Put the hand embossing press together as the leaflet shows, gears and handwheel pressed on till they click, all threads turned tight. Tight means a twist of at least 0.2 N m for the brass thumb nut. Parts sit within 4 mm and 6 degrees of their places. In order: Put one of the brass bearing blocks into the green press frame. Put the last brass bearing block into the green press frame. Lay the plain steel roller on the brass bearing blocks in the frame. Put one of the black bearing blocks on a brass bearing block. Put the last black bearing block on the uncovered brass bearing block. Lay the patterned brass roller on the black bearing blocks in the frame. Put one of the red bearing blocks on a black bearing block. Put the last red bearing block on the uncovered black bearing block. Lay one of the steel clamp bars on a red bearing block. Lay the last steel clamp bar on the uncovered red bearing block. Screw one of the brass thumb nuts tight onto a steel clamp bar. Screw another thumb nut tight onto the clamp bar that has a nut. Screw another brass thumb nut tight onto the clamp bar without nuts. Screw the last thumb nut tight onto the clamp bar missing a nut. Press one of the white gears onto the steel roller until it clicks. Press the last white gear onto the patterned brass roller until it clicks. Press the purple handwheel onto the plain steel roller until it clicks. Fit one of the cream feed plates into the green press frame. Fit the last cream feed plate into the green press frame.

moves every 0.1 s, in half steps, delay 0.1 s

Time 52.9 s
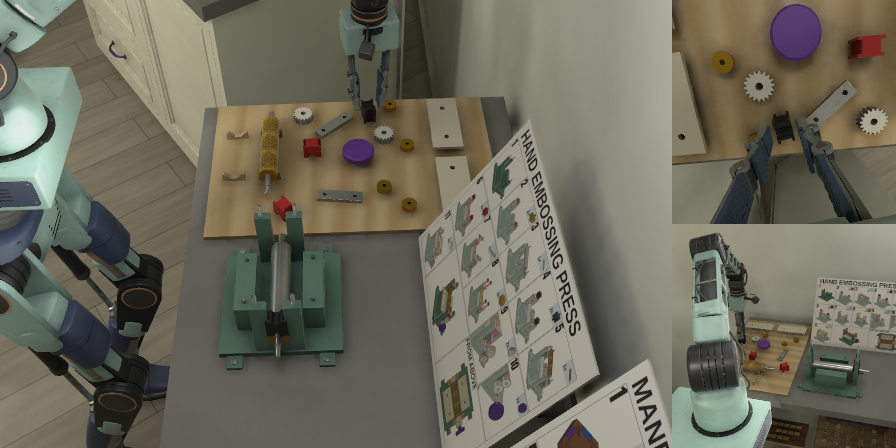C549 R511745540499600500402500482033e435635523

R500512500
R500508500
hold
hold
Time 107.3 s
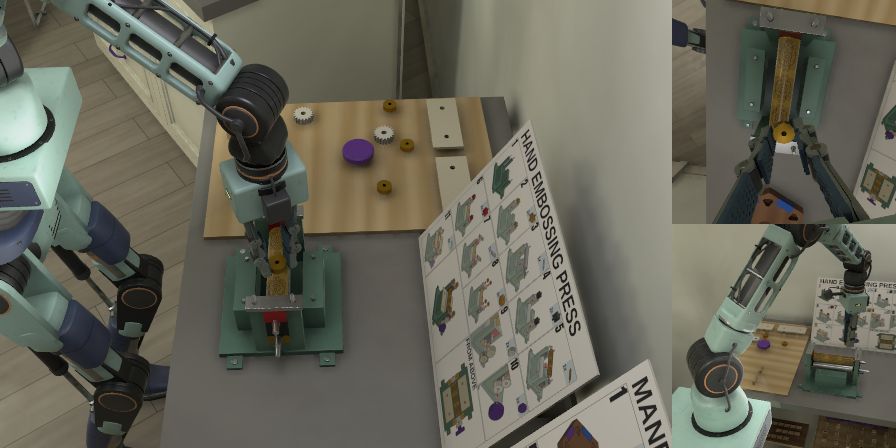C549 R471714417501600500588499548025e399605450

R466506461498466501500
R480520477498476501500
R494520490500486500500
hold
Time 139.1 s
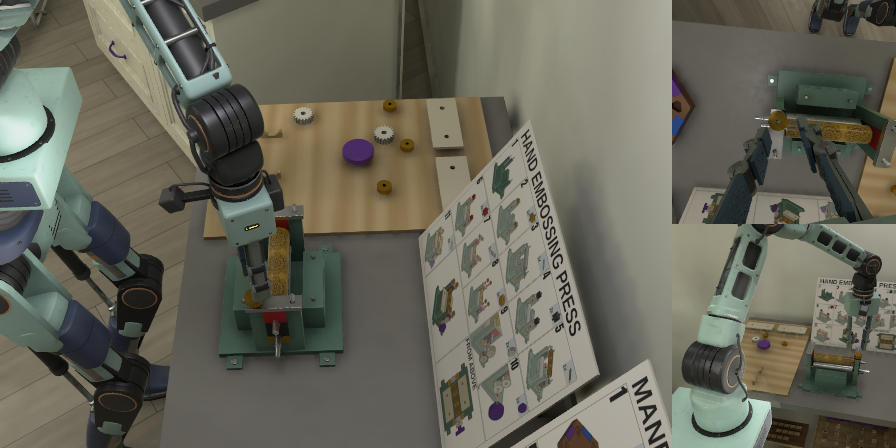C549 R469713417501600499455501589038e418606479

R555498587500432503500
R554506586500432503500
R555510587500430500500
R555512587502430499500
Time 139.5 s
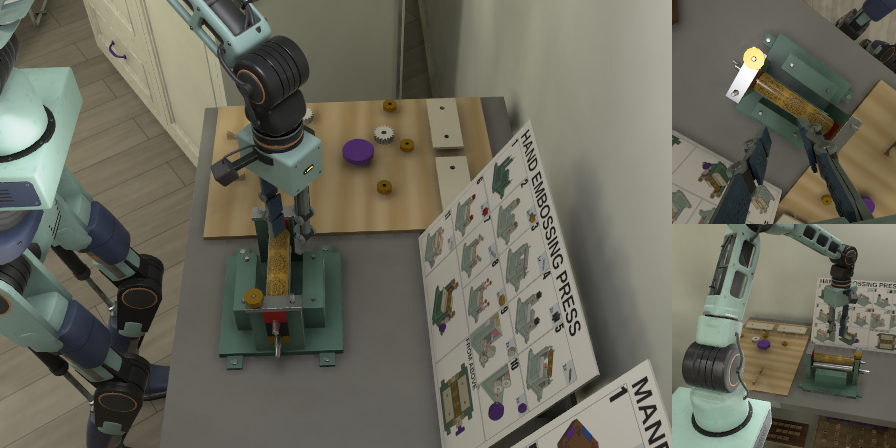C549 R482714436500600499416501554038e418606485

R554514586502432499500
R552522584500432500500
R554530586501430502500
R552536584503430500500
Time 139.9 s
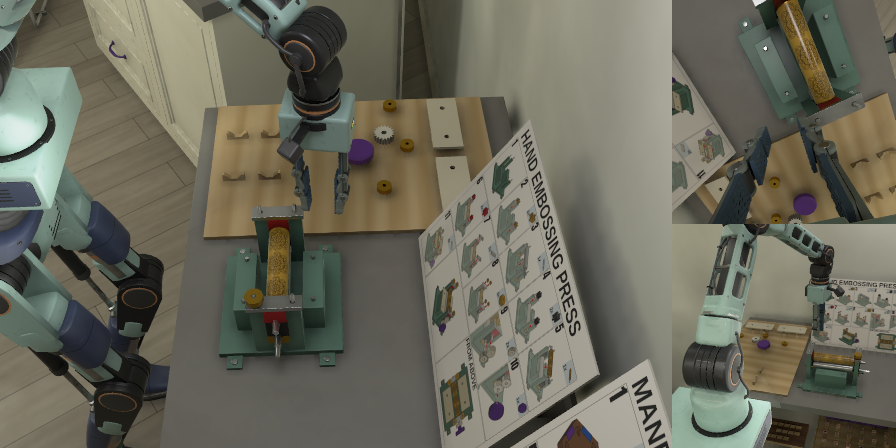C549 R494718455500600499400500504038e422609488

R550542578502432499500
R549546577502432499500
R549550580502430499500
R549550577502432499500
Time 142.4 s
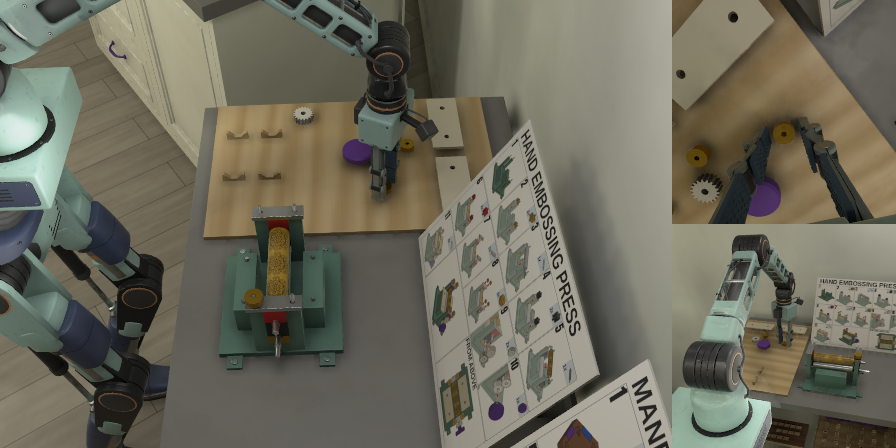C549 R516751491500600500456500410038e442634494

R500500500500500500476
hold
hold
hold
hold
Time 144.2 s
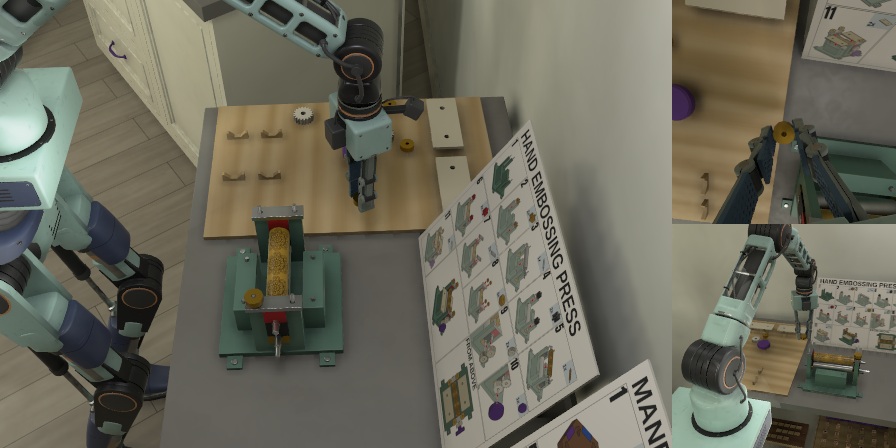C549 R503731463500600500553500415025e427616471

R464466420498424501500
R464468420500424500500
R463468418500422500500
R463468418500422500500
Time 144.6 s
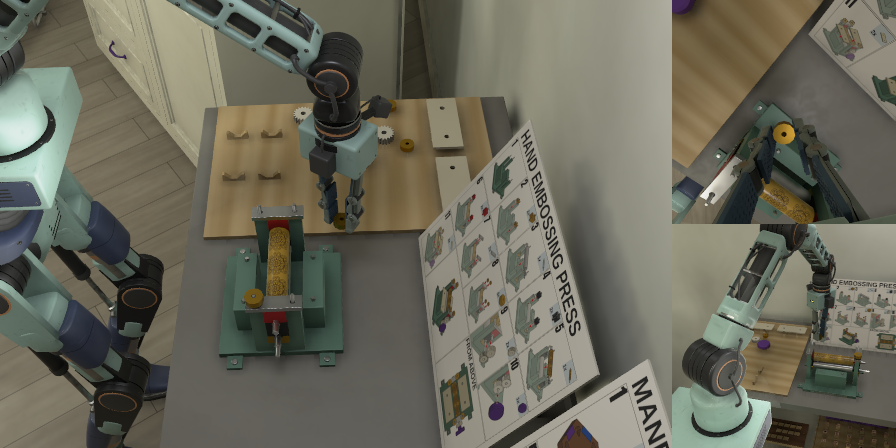C549 R495724445501600500591499458025e418612460

R466470421500424500500
R464470420500424500500
R464468420500422500500
R464470422500426500500
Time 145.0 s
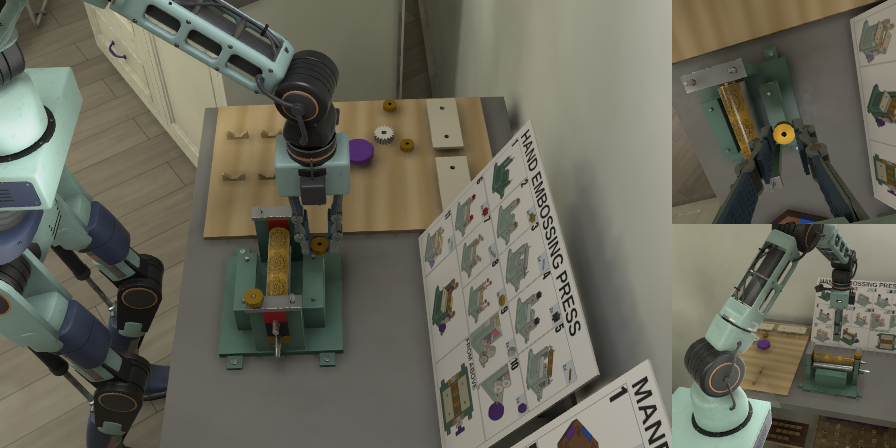C549 R487717428501600500599499514025e409611450

R468478427500432500500
R472488437498440501500
R482506458498452501500
R490520479500466500500
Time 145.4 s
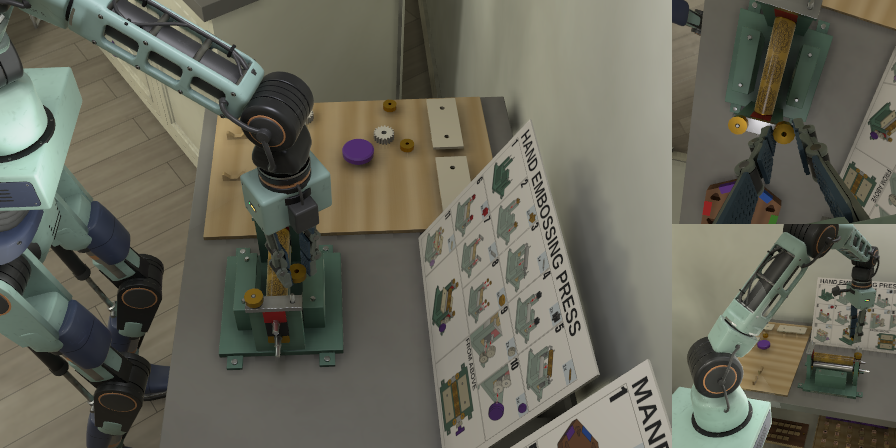C549 R480713413500600500581500559025e404612443

R496518493500482500500
R497506497499494498500
R500500500
hold
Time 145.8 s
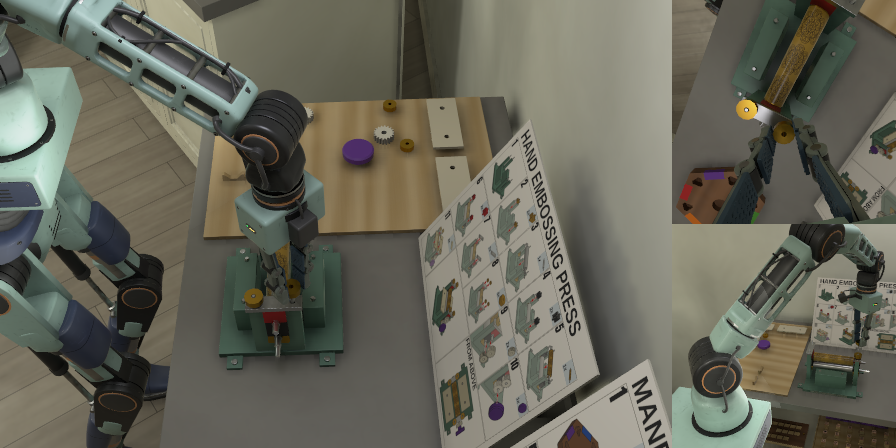C549 R479716411501600500573500568025e403613442

hold
hold
R500502500
R500508500
R500518500
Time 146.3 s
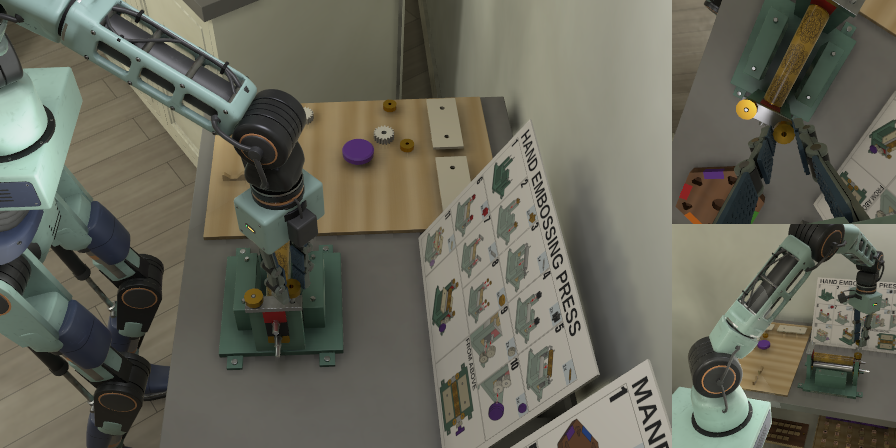C549 R479717411501600499573500568025e404613441

R500524500
R498518501
hold
hold
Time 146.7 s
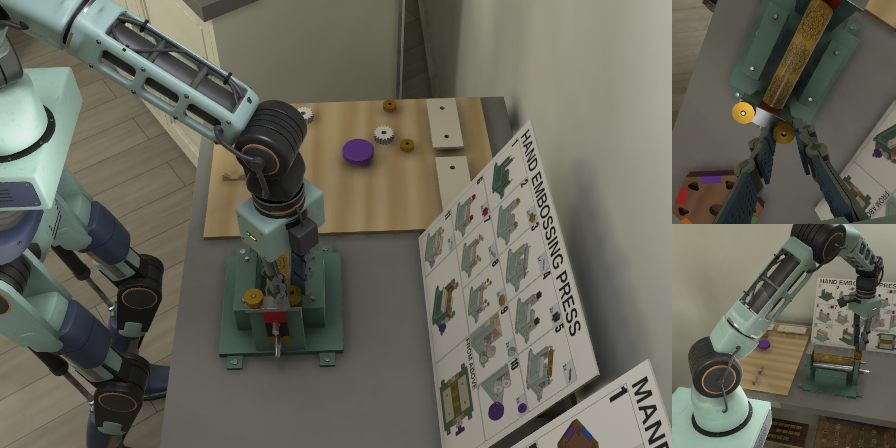C549 R479720411501600499573500568025e404614441

R500504500500550500500
R500504500500600500500
R500504500500618500500
R500504500500618500500
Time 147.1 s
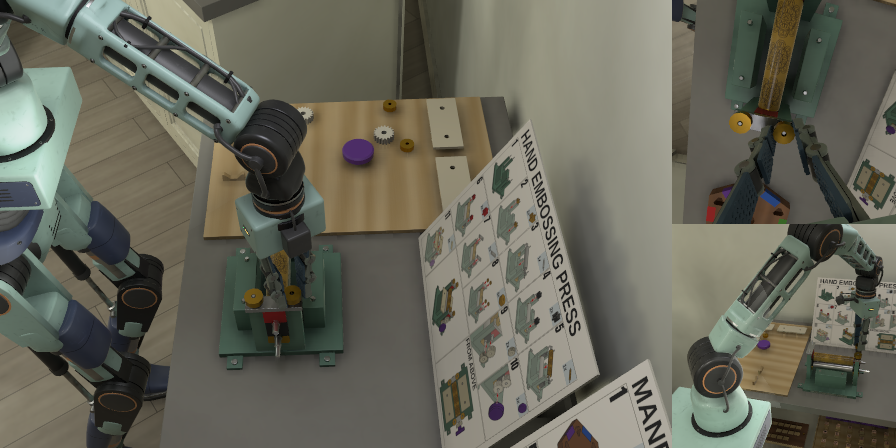C549 R479720411501600499596500528025e407612445

R500504500500620500500
R500504500500622500500
R500504500500620500500
R500504500500622500500
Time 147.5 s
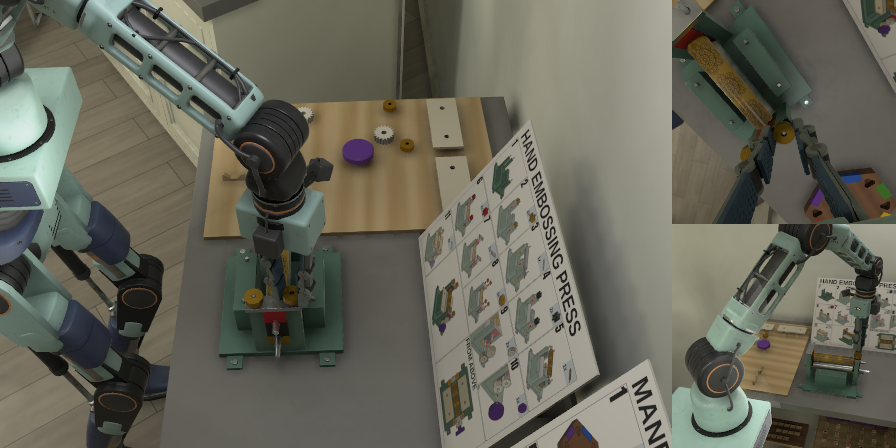C549 R479720411500600499582499443025e411611451

R500504500500620500500
R500504500500622500500
R500504500500620500500
R500504500500620500500
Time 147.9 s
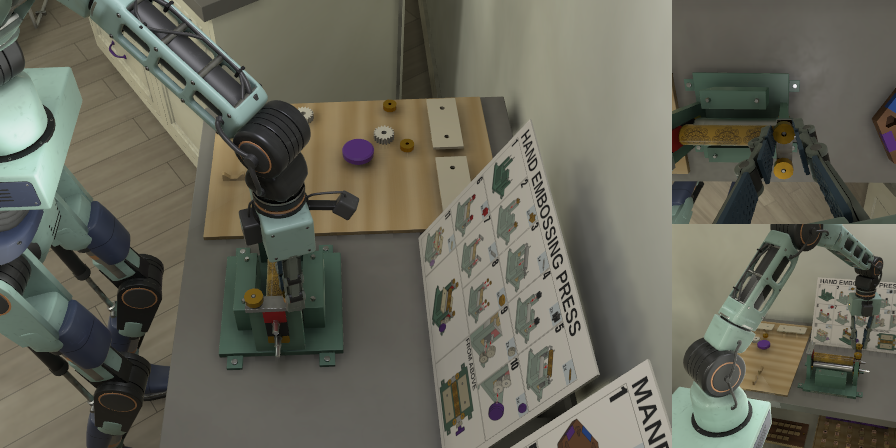C549 R479720411500600499506499400025e415611456

R500504500500622500500
R500504500499622498500
R500504500499622498500
R502504499500620500500
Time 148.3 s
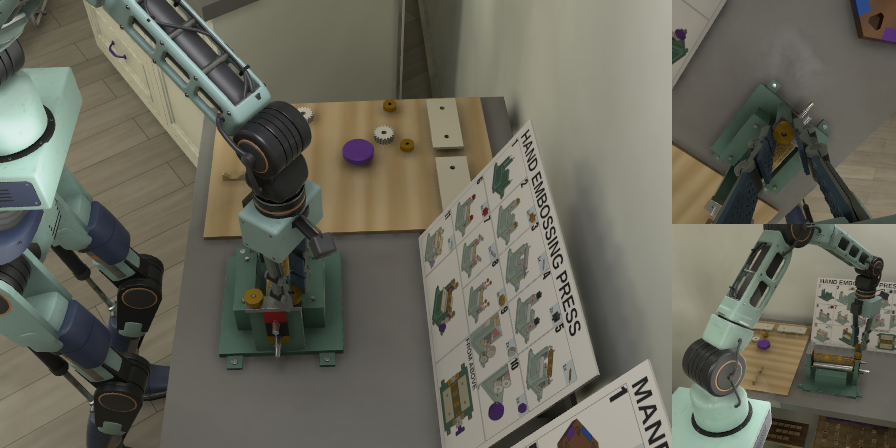C549 R479720411501600499425500433025e418611462

R502504499502620499500
R499504498500618500500
R500504500500618500500
R499504498500620500500
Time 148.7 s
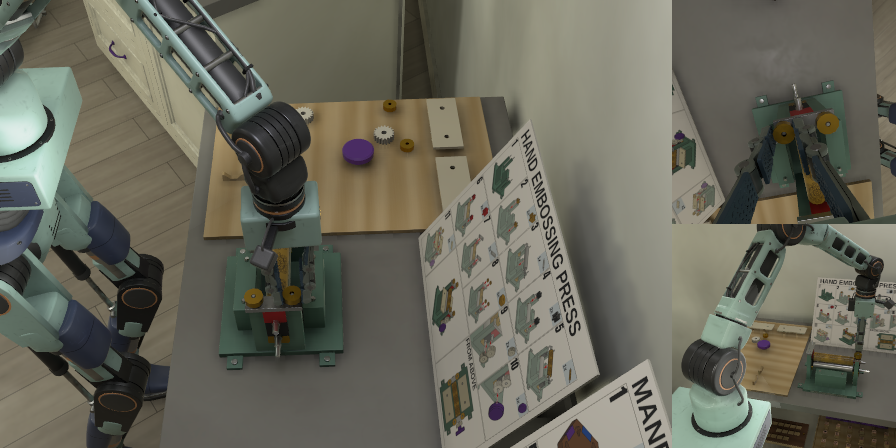C549 R479720411500600499401500516025e422613467

R500504500500620500500
R500504500500622500500
R500504500500622500500
R500504500500618500500
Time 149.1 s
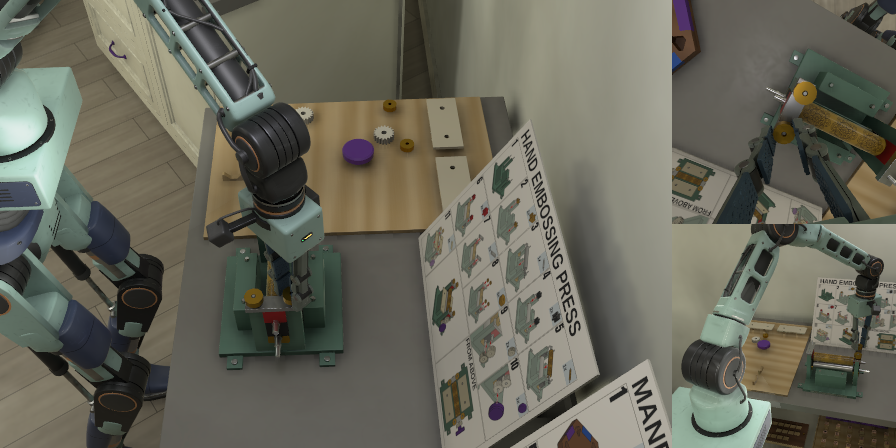C549 R479720412501600500451501587025e427616473

R500504500500620500500
R500504500500612500511
R500504500500572500500
hold
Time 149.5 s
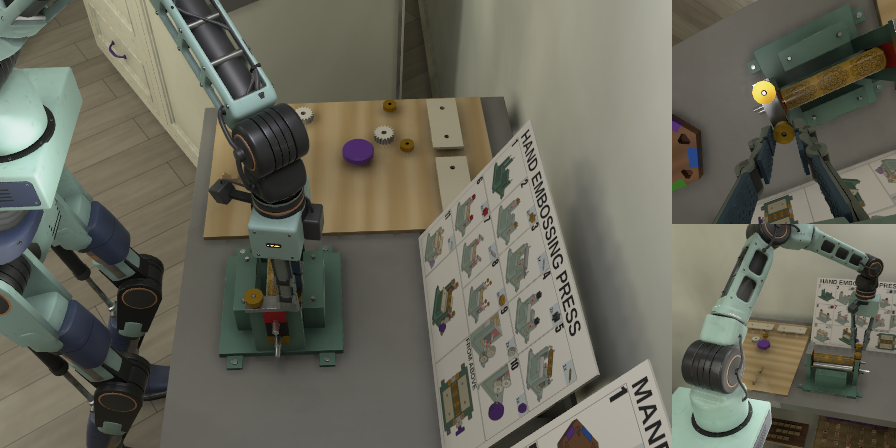C549 R479721412501600499531500595031e430619478

R500498500500504500500
R500498500500492500500
R500500500498450501500
R500502500498406501500
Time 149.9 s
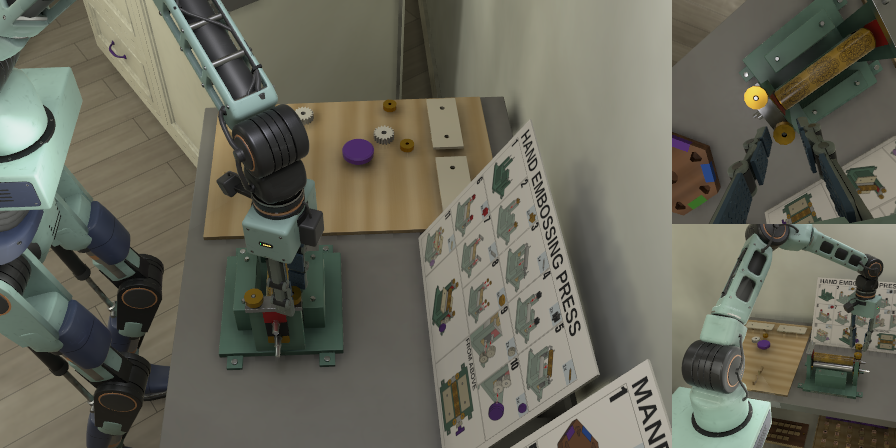C549 R479721411501600499529501596036e430618477

R500500500500386500500
R500500497500382500500
R500500500500382500500
R500500500500382500500
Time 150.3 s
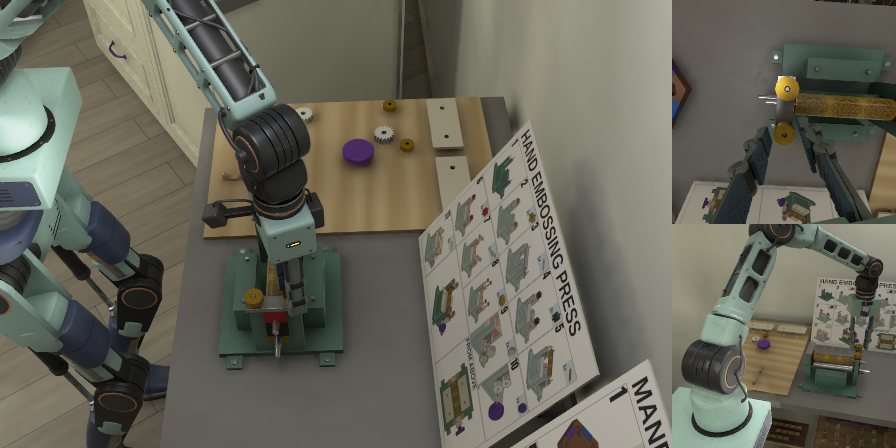C549 R479721411500600499447501585036e425615472

R500500500500380500500
R500500500500380500500
R500500500500380500500
R500498500500380500500
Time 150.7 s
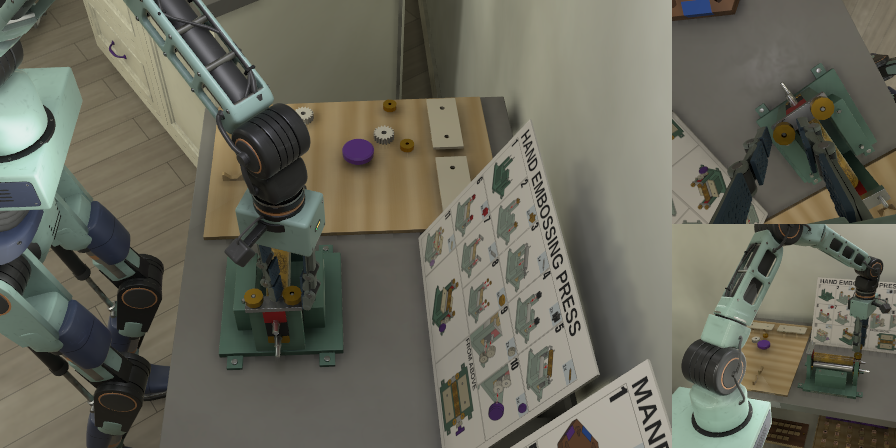C549 R479721411501600499401501511036e421612466

R500500500498382501500
R500500500498382501500
R500500500501380502500
R499500498501382502500
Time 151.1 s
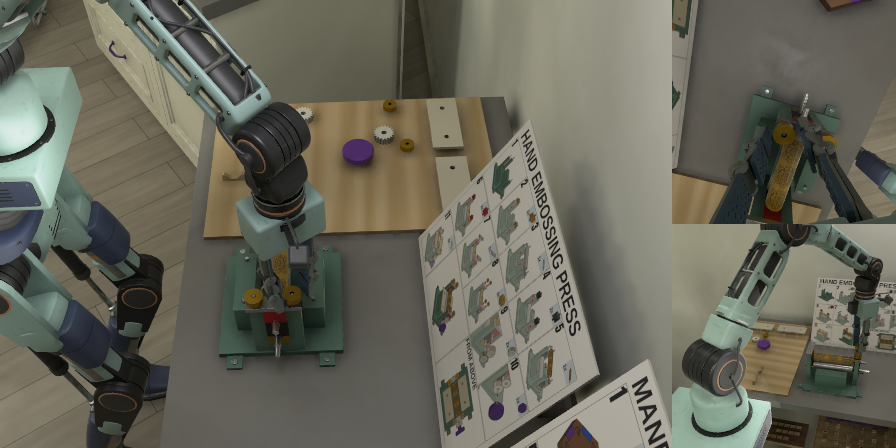C549 R479721411501600499430500429036e417611460

R500500500500384500500
R501500502500382500500
R500500500500380500500
R500500500500380500500
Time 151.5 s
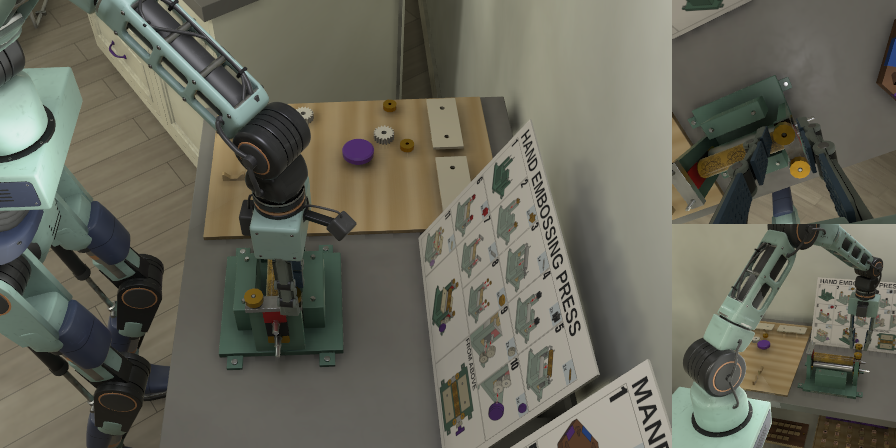C549 R479721411500600499511499401036e413611454

R500500500500382500500
R500500500500382500500
R500500500500384500500
R500500500500380500500
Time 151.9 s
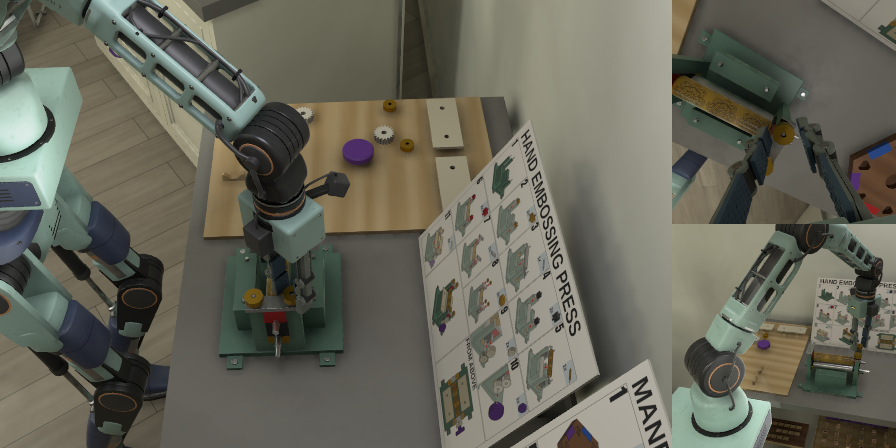C549 R479721411501600499585499447036e410612449

R498502501500382500500
R500502500498382501500
R500500500498382501500
R500498500500390500478
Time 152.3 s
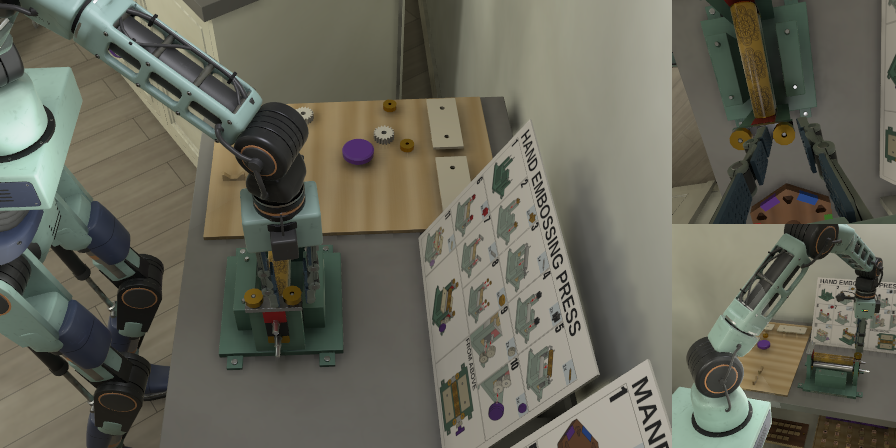C549 R479721411500600499594500533036e406613443

R499500498500432500500
R500502500500476500500
hold
hold
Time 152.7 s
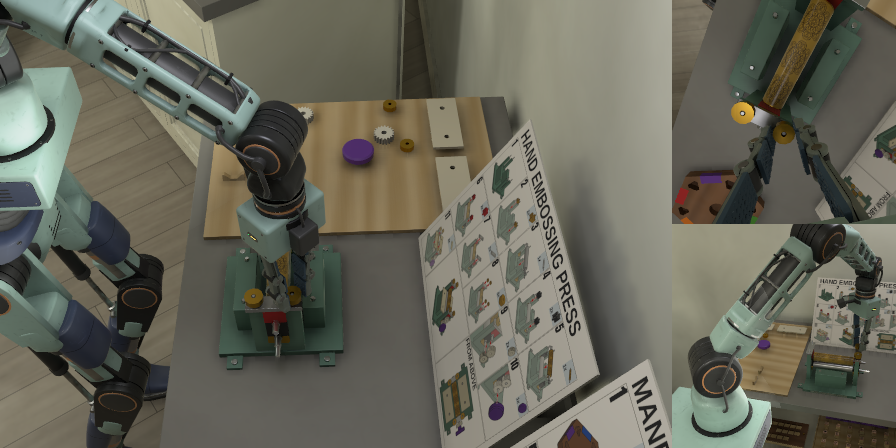C549 R479721411500600499573501569026e405614441

hold
hold
hold
R500502500502550499500
R500502500502600499500
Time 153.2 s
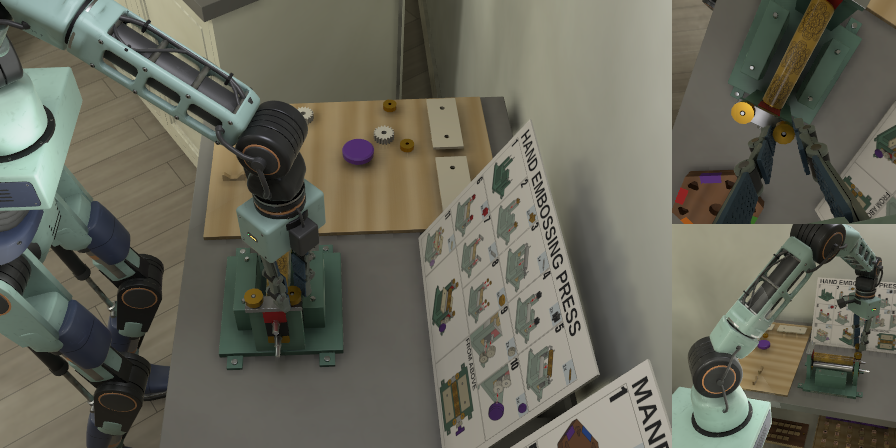C549 R479721411501600499582500557025e405614442

R500502500500616500500
R500502500500618500500
R500502500500620500500
R500502500500618500500
